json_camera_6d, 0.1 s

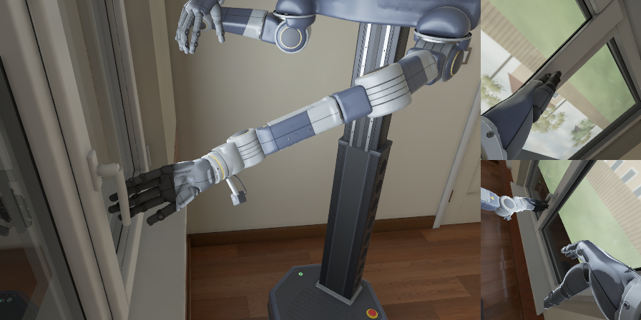R -86 -300 1003, 1 85 52, -62 41 -66, 96, tips 15 -12 123, 21 106 124, 4 106 125, -13 107 122, -28 104 102. L -135 103 683, -20 53 -83, 96 -5 -27, 29, tips 56 -104 74, 27 -143 98, 4 -153 103, -17 -145 98, -40 -120 88. Camera 1730, 0 -85 -52
{"right": {"position": [-0.086, -0.300, 1.003], "rotation": [0.781, 0.323, -0.535, -0.625, 0.413, -0.663], "gripper": 0.096, "thumb": [0.015, -0.012, 0.123], "index": [0.021, 0.106, 0.124], "middle": [0.004, 0.106, 0.125], "ring": [-0.013, 0.107, 0.122], "little": [-0.028, 0.104, 0.102]}, "left": {"position": [-0.135, 0.103, 0.683], "rotation": [0.184, 0.849, 0.496, 0.962, -0.052, -0.266], "gripper": 0.029, "thumb": [0.056, -0.104, 0.074], "index": [0.027, -0.143, 0.098], "middle": [0.004, -0.153, 0.103], "ring": [-0.017, -0.145, 0.098], "little": [-0.040, -0.120, 0.088]}}

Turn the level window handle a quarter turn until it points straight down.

{"right": {"position": [-0.083, -0.299, 1.000], "rotation": [0.782, 0.324, -0.533, -0.623, 0.414, -0.664], "gripper": 0.096, "thumb": [0.015, -0.012, 0.123], "index": [0.021, 0.106, 0.124], "middle": [0.004, 0.106, 0.125], "ring": [-0.013, 0.107, 0.122], "little": [-0.028, 0.104, 0.102]}, "left": {"position": [-0.121, 0.093, 0.693], "rotation": [0.188, 0.849, 0.493, 0.968, -0.075, -0.240], "gripper": 0.021, "thumb": [0.056, -0.104, 0.074], "index": [0.028, -0.127, 0.112], "middle": [0.004, -0.154, 0.099], "ring": [-0.017, -0.144, 0.098], "little": [-0.040, -0.123, 0.085]}}
